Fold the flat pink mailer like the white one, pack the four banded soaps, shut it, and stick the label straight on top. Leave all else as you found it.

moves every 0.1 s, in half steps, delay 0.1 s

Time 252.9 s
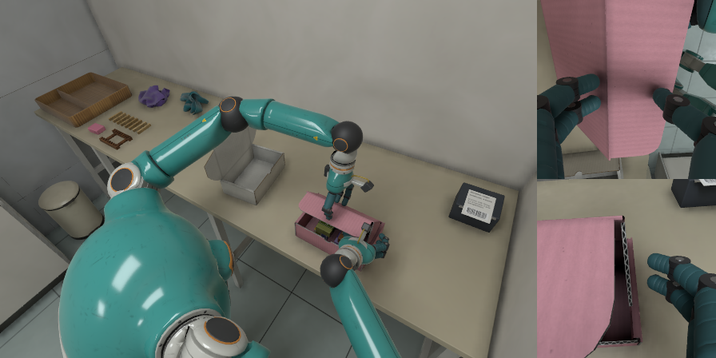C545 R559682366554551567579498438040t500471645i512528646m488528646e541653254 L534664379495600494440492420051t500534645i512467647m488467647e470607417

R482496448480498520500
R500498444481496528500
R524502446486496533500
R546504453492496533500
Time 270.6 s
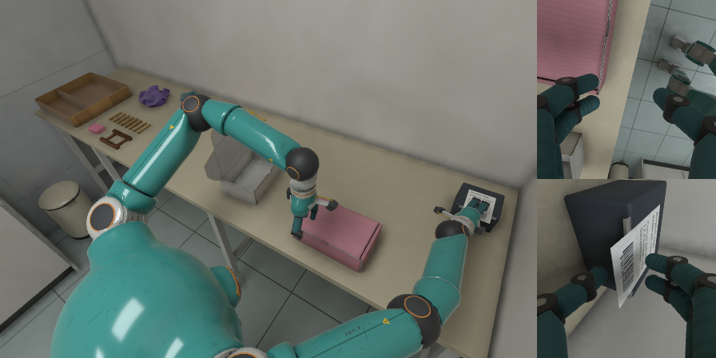C545 R645690387569545556527412538036t500473646i512526647m488526646e556649299 L512667368501600504456504410052t500535646i512466647m488466647e450598408

Rt500505500i500495500
Rt500505500i500495500m500496500
Rt500505500i500495500m500496500
Rt500505500i500495500m500496500
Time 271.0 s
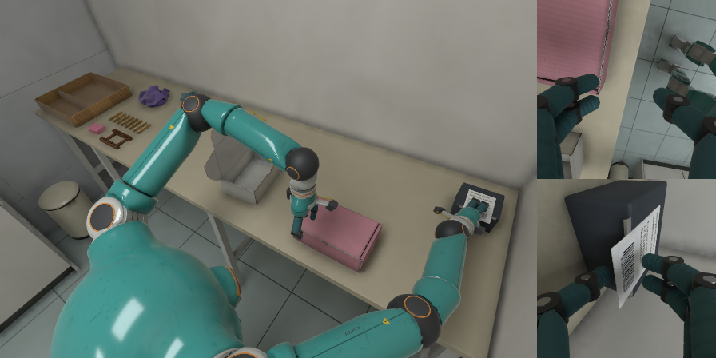C545 R645691387569545556527412538028t500477646i512522647m488522646e556649299 L512667368501600504456504410052t500535646i512466647m488466647e450598408

Rt500505500i500495500m500496500
Rt500505500i500495500m500496500
Rt500505500i500495500m500496500
Rt500505500i500495500m500496500
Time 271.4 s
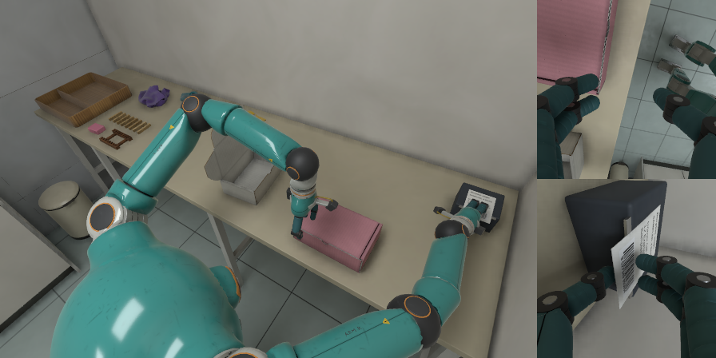C545 R645691387569545556527412538017t500483646i512516647m488518646e556649299 L512667368501600504456504410052t500535646i512466647m488466647e450598408

Rt500505500i500495500m500496500
Rt500505500i500495500m500496500
Rt500505500i500495500m500496500
Rt500505500i500495500m500495500
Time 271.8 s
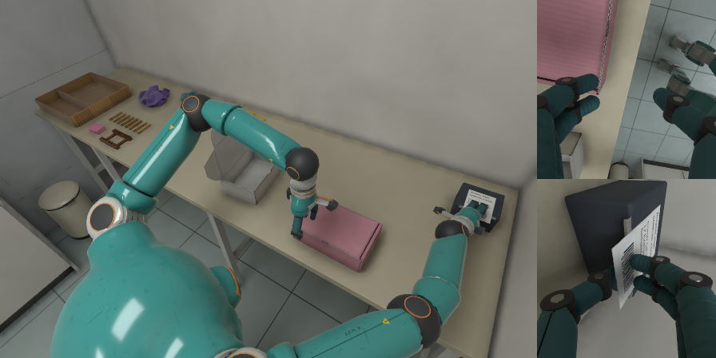C545 R645691387569545556527412538006t500489646i512511647m488513646e556649299 L512667368501600504456504410052t500535646i512466647m488466647e450598408

Rt500501500i500500499m500495500
Ri500500499m500495500
Rt500499499m500495500
Rt500505498i500496499m500498499
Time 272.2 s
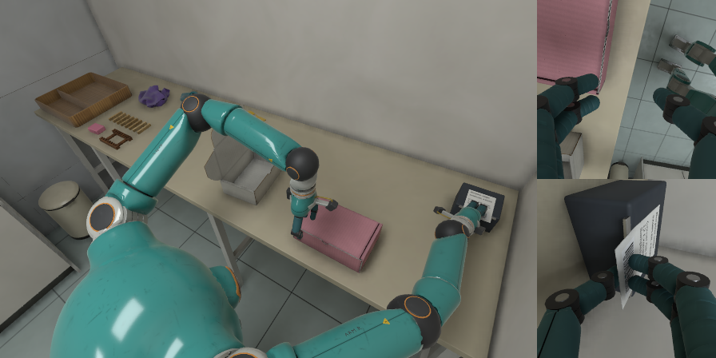C545 R645690387569545556527412538001t500491646i512510647m488508647e556649299 L512667368501600504456504410052t500535646i512466647m488466647e450598408

Rt500514493i500489496m500493496
Rt500522489i500483493m500487493
Rt500522487i500481491m500483491
Rt500520488
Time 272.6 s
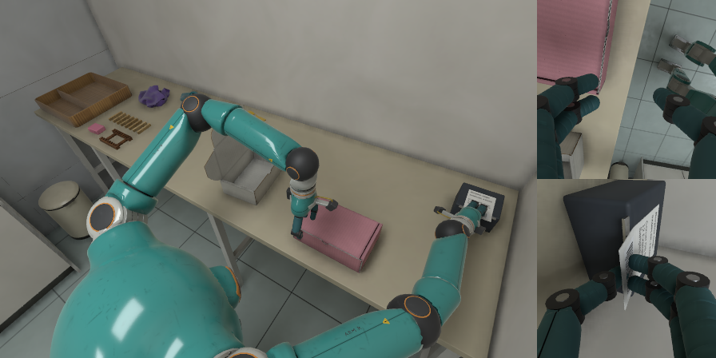C545 R645690387570545556527411538000t500494645i512509647m488507646e556649299 L512667368501600504456504410052t500535646i512466647m488466647e450598408

Rt500519489
hold
hold
R500496500
R500490500
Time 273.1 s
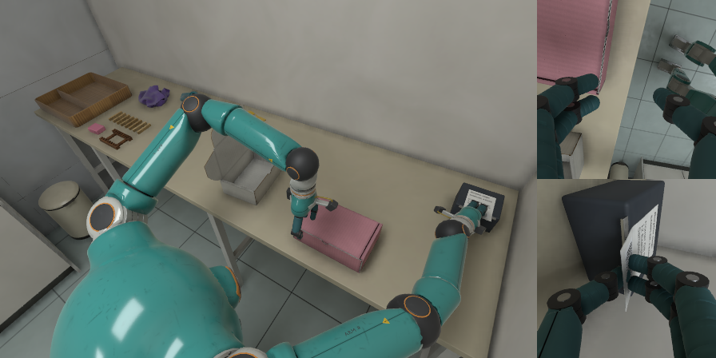C545 R645690387570545556527411538000t500495644i512509646m488507646e556649299 L512667368501600504456504410052t500535646i512466647m488466647e450598408

R500484502
R502476502
R504468504500500500500
R503472506
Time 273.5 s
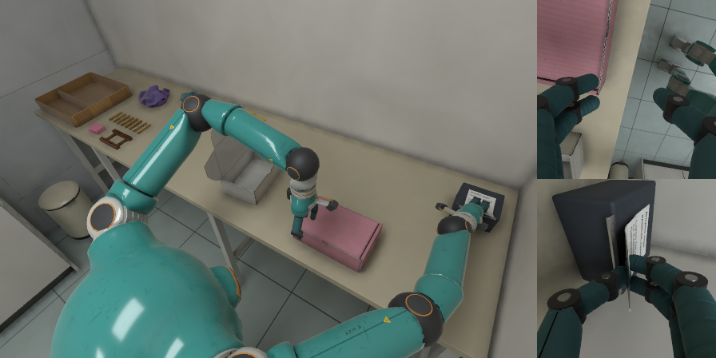C545 R645686387570545556527412538000t500496644i512507646m488507646e557647299 L512667368501600504456504410052t500535646i512466647m488466647e450598408

R503474508
R505472507
R504468504
R502464502
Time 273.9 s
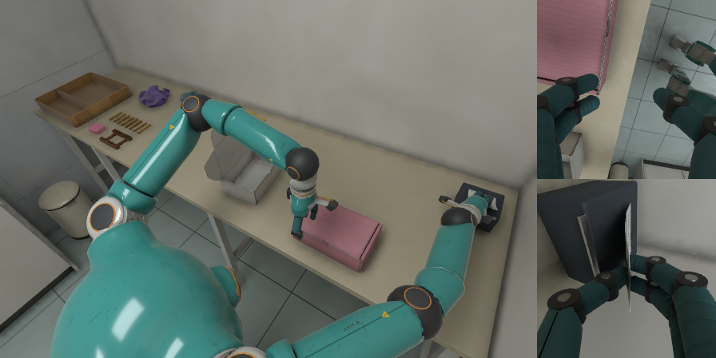C545 R646680389569546556527412538000t500496644i512507646m488507646e556644301 L512667368501600504456504410052t500535646i512466647m488466647e450598408

R500462498
R498462496
R498476496
hold
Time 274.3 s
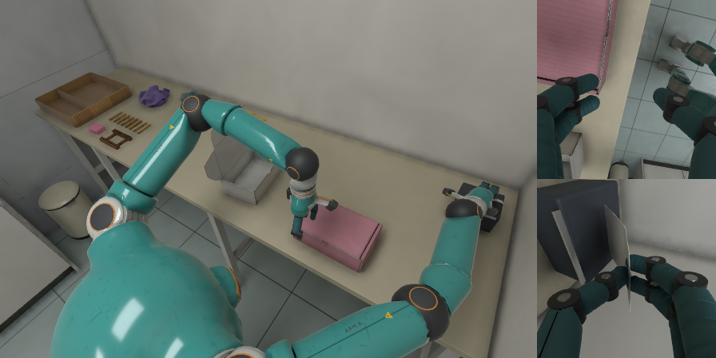C545 R646672388569546556527412538000t500496644i512507646m488507646e557639299 L512667368501600504456504410052t500535646i512466647m488466647e450598408

Rt500517490m500482491
hold
L500500502500498500500t500496500i500505500m500504500
L504502517498484498500t500488500i500512500m500512500
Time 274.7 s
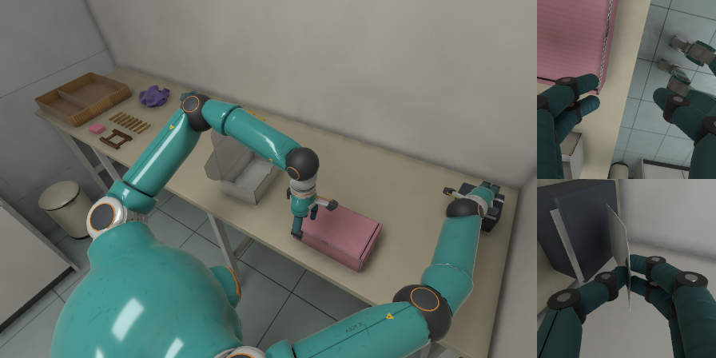C545 R646672388569546556527412538000t500495644i512507646m488507646e557639299 L512667368501600504456504410052t500535646i512466647m488466647e450598408

R498496498 L508506535494470495500t500488500i500512500m500512500
R485472486 L509508543493464493500t500489500i500512500m500512500
R467450474 L507506543495462493500t500494499i500505499m500505499
R439452473498500500500 L507506541495462493500t500497500i500503500m500503500
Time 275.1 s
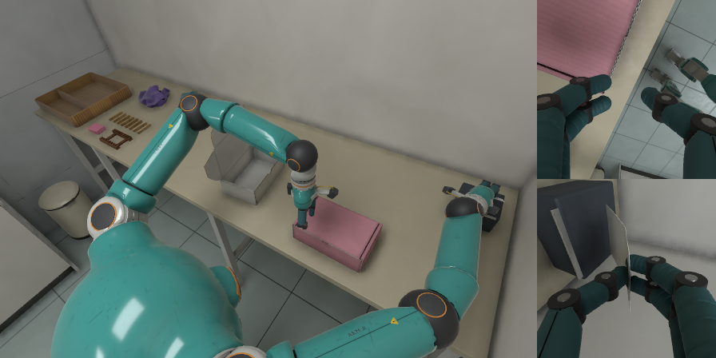C545 R643668386569546556527412538000t500495644i512507646m488507646e559637296 L514668375504600500477501403026t500522646i512479647m488479647e447600411

R411474482496500502500 L508508539495464493500t500494498i500505498m500504499
R398490493496500504500 L509508543495464493500t500488496i500510497m500509497
R394498498496500504500 L509506543495464493500t500498500i500502500m500502500
R391502500494500503500 L507506541494464495500t500504502i500498501m500499501e483502512
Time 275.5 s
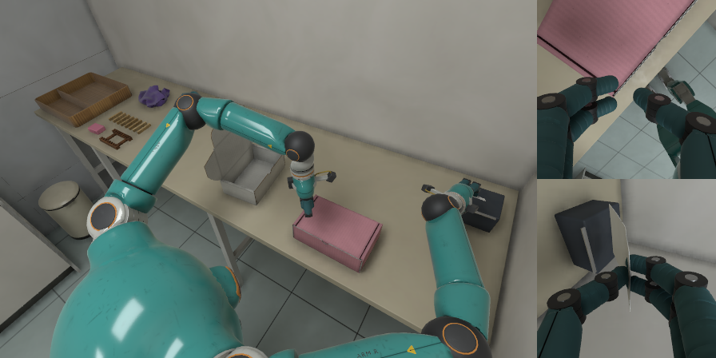C545 R624663383569548554529413540000t500495644i512507646m488507646e562630282 L516669384509600498505498400010t500513643i512486645m488485645e443601415

R391502500493500505500 L508506539494462495500e485498508
R391502500495500506500 L509506541495462493500m500498501
R391502500495500506500 L509506541495464493500
R391502500494500503500 L507508541495464493500
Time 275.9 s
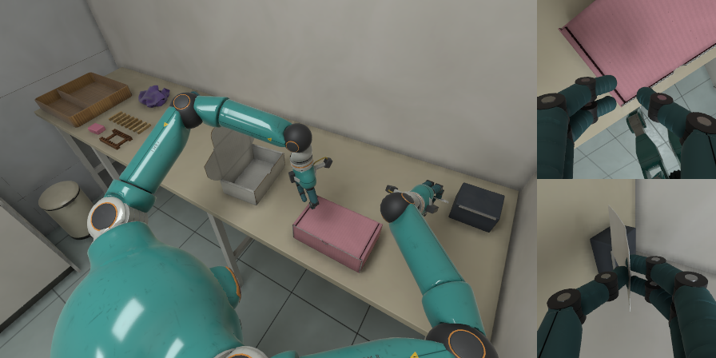C545 R600664383567552552531416544000t500495644i512507646m488507646e562628279 L518671393514599497533492406019t500519646i512483646m488483646e440602418

R391502500494500503500 L507508541495464493500
R391502500496500504500t500517491i500483491m500482490 L507508541495464493500
R391502500495500506500 L509506541495462493500
R393502500493500505500 L509506541495462493500
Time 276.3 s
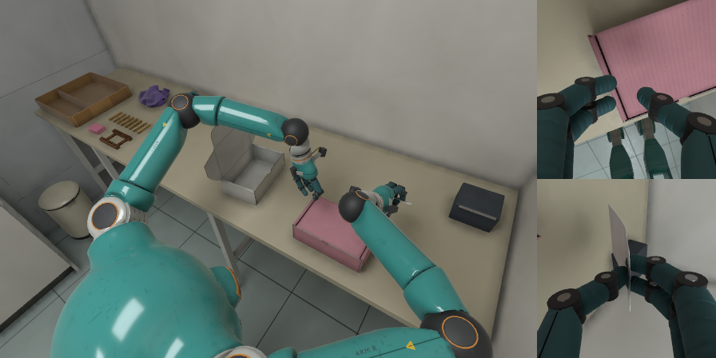C545 R576664384566556550533418547000t500495644i512507646m488507646e561626284 L520672402519598497557486419019t500519646i512483646m488482647e437604420

R393502500494500503500 L510506539495464493500
R393502500494500503500e482488556 L508508539494464495500
R393502500496500504500 L508508537494466495500
R400502499496500504500 L505504523496480496500
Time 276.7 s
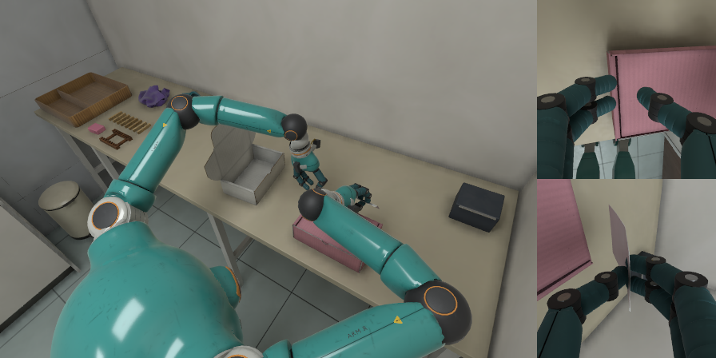C545 R553665384564560548536421550000t500495644i512507646m488507646e558625294 L523674411523597499576481438019t500519646i512483646m488482647e435605422

R412504498496500504500 L501500508500492498500
R448500500
R484500500498500502500
hold
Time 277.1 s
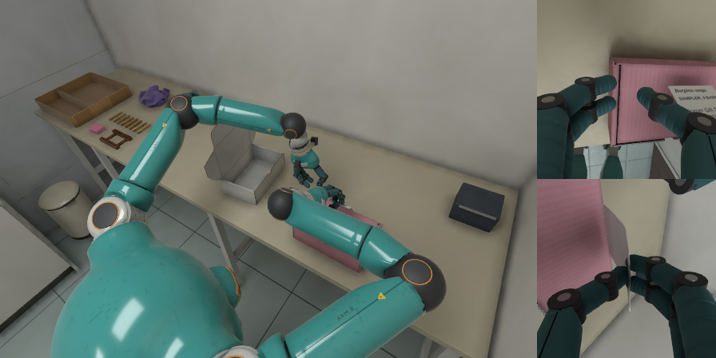C545 R537665385563562547537423552000t500495644i512507646m488507646e553624306 L523674413525597500580479444019t500519646i512483646m488482647e435605422

R502500500
hold
hold
R504518500502500500500t500516492i500482491
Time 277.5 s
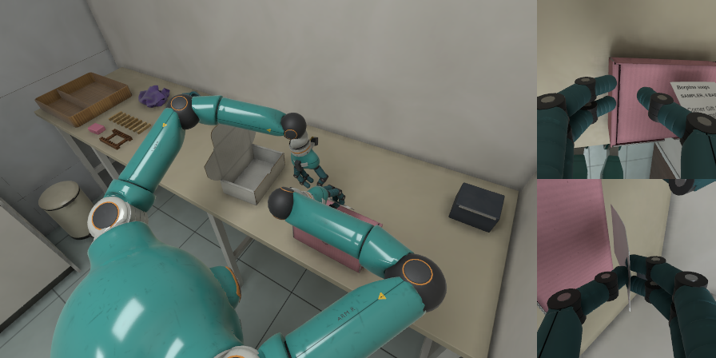C545 R538665385563562546537424553000t500495644i512507646m488507646e553624306 L523674412525597500580479444019t500519646i512483646m488482647e435605422

R508536501504500498500 L504502498
R503542492 L522508484501502508500
R494538485 L540514468500502514500e564504465
R488536481 L549518457500502516500
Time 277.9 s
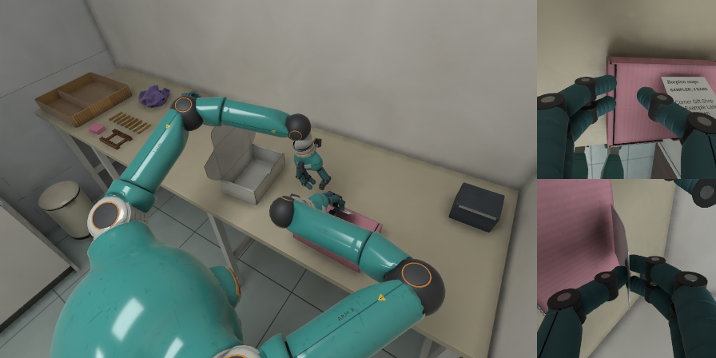C545 R538672384564561547537422551000t500495644i512507646m488506646e554627305 L526675410521598500580482443019t500519646i512483646m488482647e438606421

R486536478 L551518459502500516500
R488538483 L549518461502500516500
R489538487502500500500 L551518461502502516500
R491536489 L551518461502502516500
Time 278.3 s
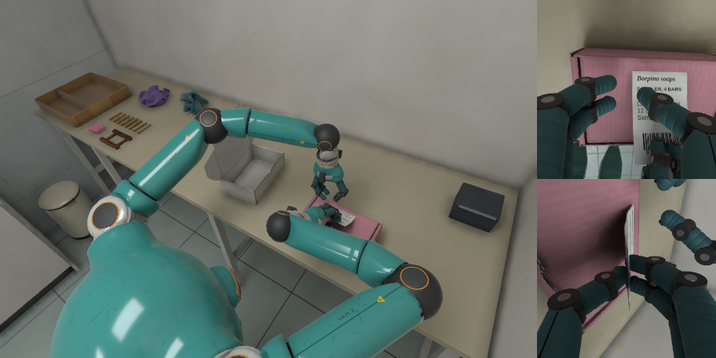C545 R535680380564561547536422551000t500495644i512507646m488506646e554632306 L536679401509600501581493442019t500519646i512483646m488482647e455610410

R495534491502500498500e498510504 L545522461500500516500
R498520496e498500504 L529528471501500510500
R498506500e500498502 L514536481501500506500
L503536494
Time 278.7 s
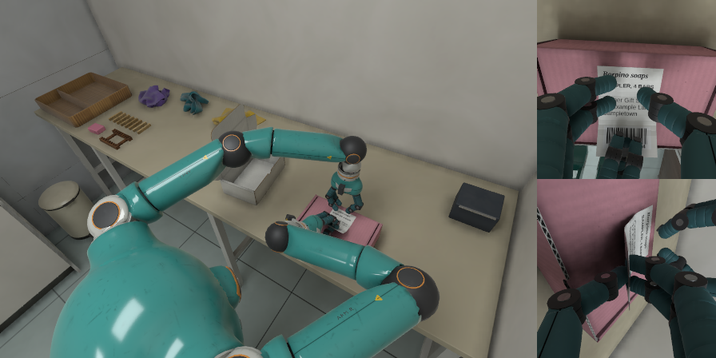C545 R535686378564559548536421550000t500495644i512507646m488506646e554635306 L544685394499600501581502441019t500519646i512483646m488482647e470618395

L500528498
L500522500
L500522500
L500518500
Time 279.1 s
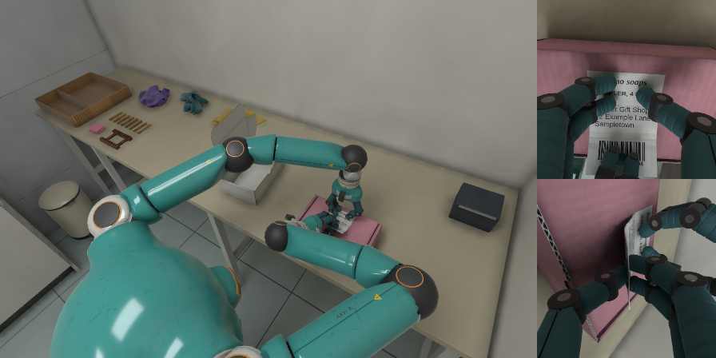C545 R534686379564559548536421550000t500495644i512507646m488507646e554635307 L544690393498600501581502442018t500518645i512483646m488482647e471622393

hold
Lt500503501
R502500500 Li500500501
hold
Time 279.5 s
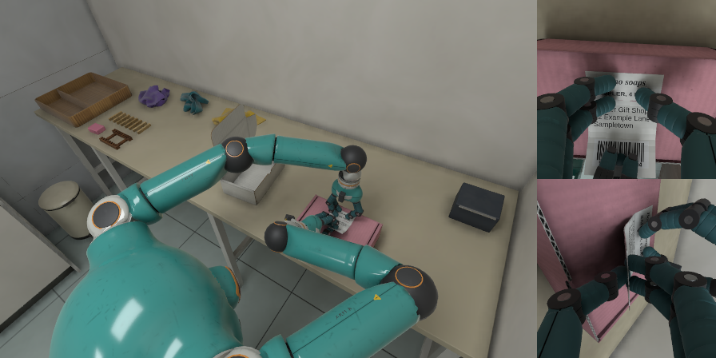C545 R534686379564560548536421550000t500495644i512507646m488507646e554635307 L544690393499600501581502442018t500517644i512482646m488482647e471622394

Lt500504502
hold
Lt500504502
Rt500508496i500491495m500490495 Li500499501
Rt500501500i500499500m500499500 L500518502t500505502
Rt500498500i500502500m500501500
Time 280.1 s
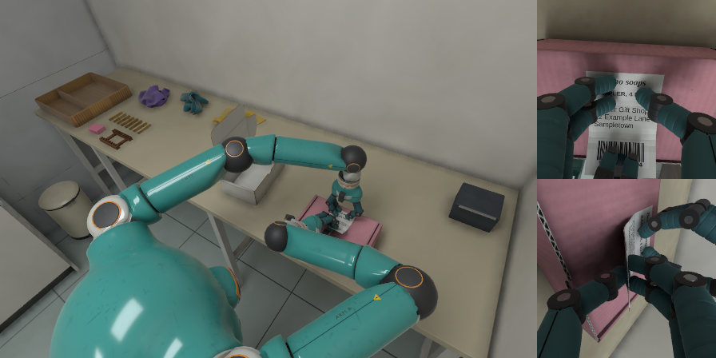C545 R534686379564560548536421550000t500495644i512507646m488507646e554635307 L544690393499600502581502442018t500518645i512482646m488482647e471622394

R504496502t500497500i500503500m500503500 Lt500506503
R506494505t500496500i500504500m500504500
R506496505t500490500i500508500m500508500
R506496505t500487500i500508500m500508500 Lt500507503
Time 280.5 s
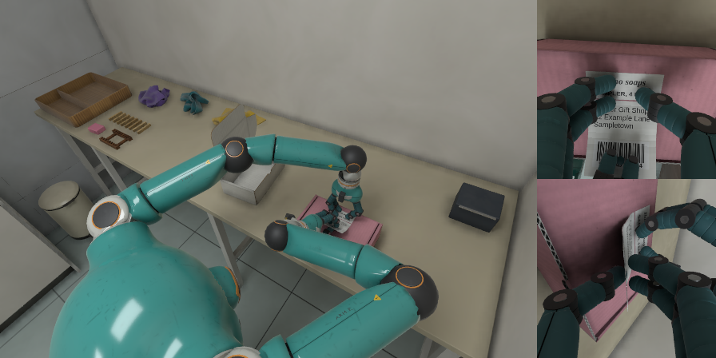C545 R534685379564560548536421550001t500492645i512510646m488509646e554634306 L544690393499600502581502442018t500517645i512482647m488482647e471622394

R506494505t500487500 Li500499501
R506496505t500491500
Rt500494501m500502501 Lt500508503
R500500498t500497501
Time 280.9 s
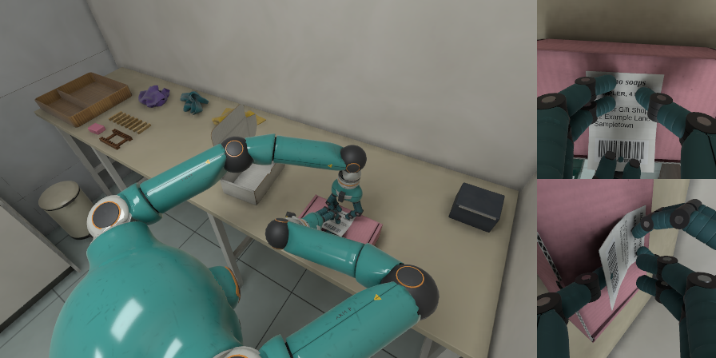C545 R535684380564560548536421550023t500477645i512517646m488517646e554634306 L544690393499600502581502442018t500517645i512482647m488482647e471622394

R493500487t500500501
R488500481t500502500 Lt500509503i500498501
R485498476t500503500e500488500
R482498478t500503500e498480504
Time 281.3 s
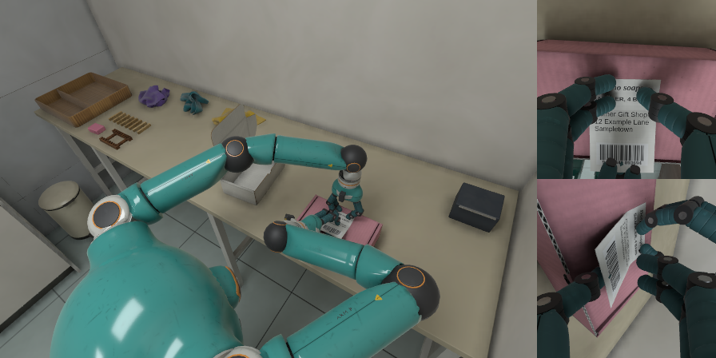C545 R534684377565559548536421550024t500476646i512518646m488518647e554634306 L545690393499600501581501442020t500519645i512482647m488482647e471622394

R482498478t500503499e497480506 L496520502i500499500
R482498478t500503499e495482506
R483500476t500503499e495482506
R482498480e495484506
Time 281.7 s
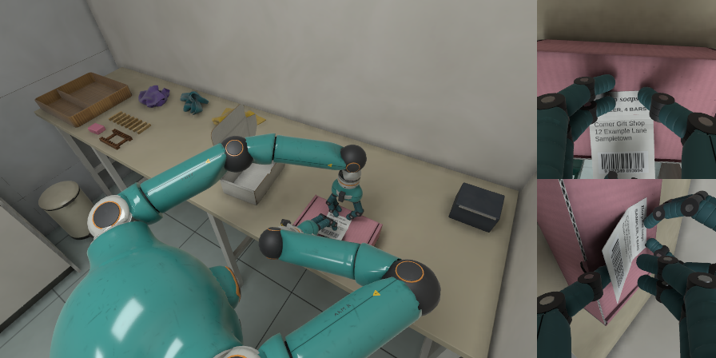C545 R530684373565559548535421550021t500480646i512518646m488518647e554630307 L544690393499600501581501441021t500520646i512481647m488482647e471622394

Li500501499
hold
hold
Lt500506502
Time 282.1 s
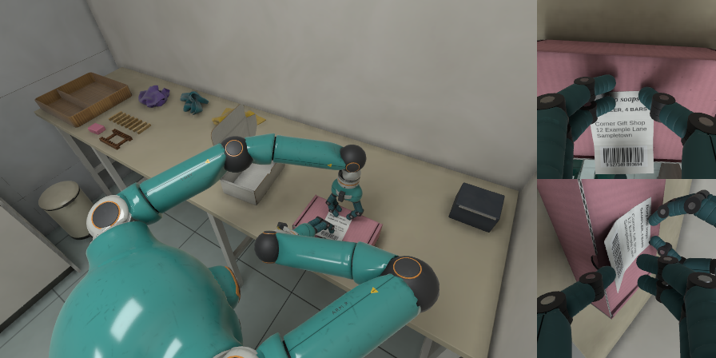C545 R529684371564559548536421550020t500481645i512518646m488518647e553628308 L544690393499600501581501442021t500520646i512482646m488482647e471622394

Lt500505502
R504502504
hold
Lt500505502
